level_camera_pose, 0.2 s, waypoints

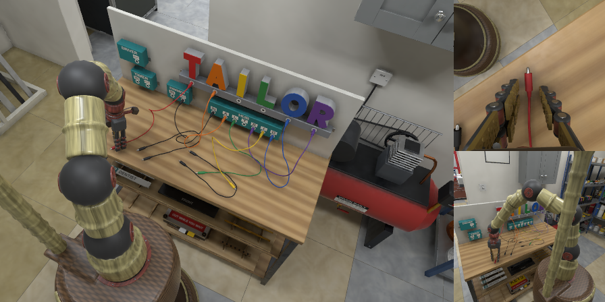R -367 1141 811, -10 99 -7, -57 0 82, 31. Base. Camera 1164, 7 82 57, 100 -9 0
R408785453490599493443500582031 B500500500

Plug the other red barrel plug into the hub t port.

R408786453489599493443499582000
